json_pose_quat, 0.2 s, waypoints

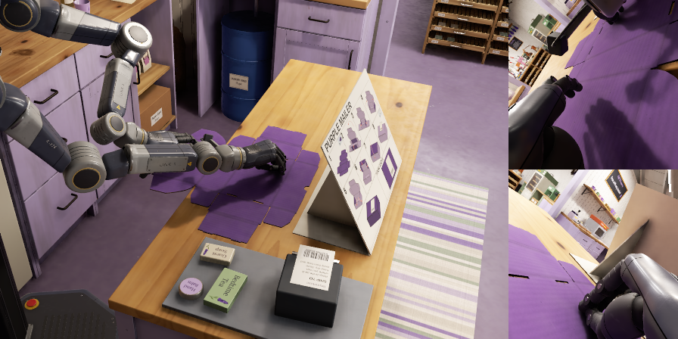R 727 24 914, 58 18 -80, 76 24 61, 0, tips 13 44 120, 23 47 124, 4 50 125, -12 47 122, -28 48 109. L 441 68 902, 20 24 -95, -93 -27 -26, 96, tips 15 37 106, 21 -130 107, 4 -130 108, -13 -131 105, -30 -124 85. Base. Camera 458 -1202 1810, 13 80 -59, 99 -14 4
{"right": {"position": [0.727, 0.024, 0.914], "rotation": [0.190, 0.561, 0.764, 0.258], "gripper": 0.000, "thumb": [0.013, 0.044, 0.120], "index": [0.023, 0.047, 0.124], "middle": [0.004, 0.050, 0.125], "ring": [-0.012, 0.047, 0.122], "little": [-0.028, 0.048, 0.109]}, "left": {"position": [0.441, 0.068, 0.902], "rotation": [0.157, -0.798, 0.583, -0.008], "gripper": 0.096, "thumb": [0.015, 0.037, 0.106], "index": [0.021, -0.130, 0.107], "middle": [0.004, -0.130, 0.108], "ring": [-0.013, -0.131, 0.105], "little": [-0.030, -0.124, 0.085]}, "base": [0.000, 0.000, 0.000]}

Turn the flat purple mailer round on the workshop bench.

{"right": {"position": [0.726, 0.025, 0.911], "rotation": [0.189, 0.561, 0.764, 0.258], "thumb": [0.013, 0.044, 0.121], "index": [0.023, 0.046, 0.125], "middle": [0.004, 0.049, 0.125]}, "left": {"position": [0.442, 0.072, 0.904], "rotation": [0.156, -0.795, 0.586, -0.009], "thumb": [0.015, 0.036, 0.106], "index": [0.021, -0.130, 0.108], "ring": [-0.013, -0.131, 0.104], "little": [-0.030, -0.125, 0.083]}, "base": [0.000, 0.001, 0.000]}
